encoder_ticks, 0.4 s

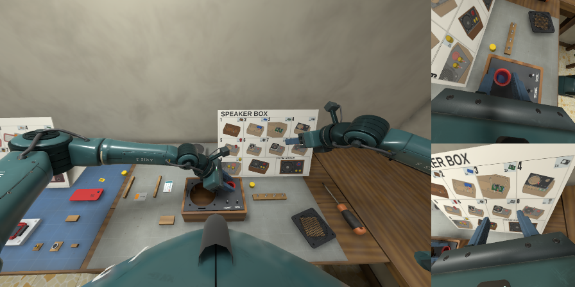R joints 55 76 -60 120 -122 51 35, 509 -299 216, 67 20 -72, 26 -96 -2, 58. L joints 77 29 -104 105 -98 34 -12, 399 -53 98, 3 -65 -76, -100 -6 1, 36. Torso joints 439. Base. Head 0 43. Camera 113 0 570, 73 0 -68, 0 -100 0
2675,2908,1363,3410,661,2633,2447,58,2926,2375,866,3240,935,2435,1907,36,439,0,0,2048,2049,2538

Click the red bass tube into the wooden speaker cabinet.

2672,2910,1363,3412,654,2627,2451,58,2930,2374,869,3241,942,2443,1906,26,439,0,0,2048,2049,2537
